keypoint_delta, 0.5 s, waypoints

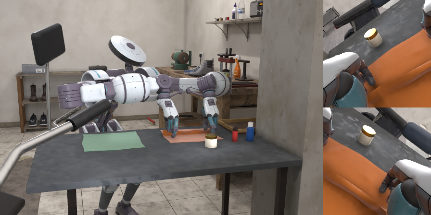R 47 467 1630, -2 100 5, 23 5 -97, 36, tips 23 19 141, 23 98 142, 8 54 93. L 235 466 1674, -1 100 5, -23 -6 97, 36, tips 23 -20 141, 23 -98 143, 9 -54 93. Base. Camera 1297, 0 20 98, 100 0 0

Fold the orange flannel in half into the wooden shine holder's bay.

R501502501501502486500497494t500500500i501494500m500500500 L501501501503504484500498492t499501500i501504500m500500500 B500500500
